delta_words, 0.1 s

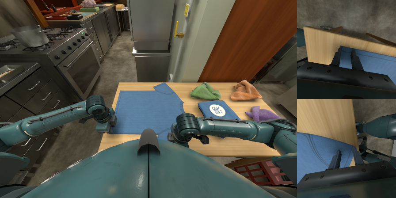R 124 502 145, 0 100 -1, -1 -1 -100, 35. L -195 502 229, 0 100 0, 1 0 100, 29. Base. Head 0 49. Camera 1317, 0 75 66, 100 0 0

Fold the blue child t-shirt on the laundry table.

R down 2 away 1 tipaway 0 close 4 L down 3 tipaway 0 close 5 B500500500 E500500
